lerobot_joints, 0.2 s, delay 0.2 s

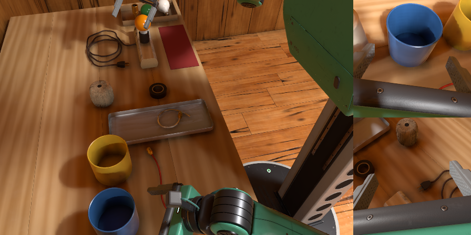R joints -18 46 36 108 91 -78 119, 463 -514 193, 57 53 -63, 76 -64 14, 110. L joints 3 23 -21 120 -157 55 0, 561 131 106, 72 -43 -55, -52 -86 -1, 110. Torso joints 757. Camera 561 398 737, -17 -62 -76, -96 28 -1
{"right_j1.pos": -18.2, "right_j2.pos": 45.9, "right_j3.pos": 36.5, "right_j4.pos": 108.4, "right_j5.pos": 91.5, "right_j6.pos": -77.8, "right_j7.pos": 119.3, "right_grip.pos": 100, "left_j1.pos": 3.0, "left_j2.pos": 22.7, "left_j3.pos": -21.4, "left_j4.pos": 119.9, "left_j5.pos": -156.7, "left_j6.pos": 55.4, "left_j7.pos": 0.4, "left_grip.pos": 100, "t1.pos": 757.0}

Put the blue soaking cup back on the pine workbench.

{"right_j1.pos": -18.2, "right_j2.pos": 45.9, "right_j3.pos": 36.6, "right_j4.pos": 108.4, "right_j5.pos": 91.5, "right_j6.pos": -77.9, "right_j7.pos": 119.3, "right_grip.pos": 100, "left_j1.pos": 6.8, "left_j2.pos": 25.6, "left_j3.pos": -22.8, "left_j4.pos": 124.7, "left_j5.pos": -155.5, "left_j6.pos": 67.9, "left_j7.pos": 5.2, "left_grip.pos": 100, "t1.pos": 756.7}
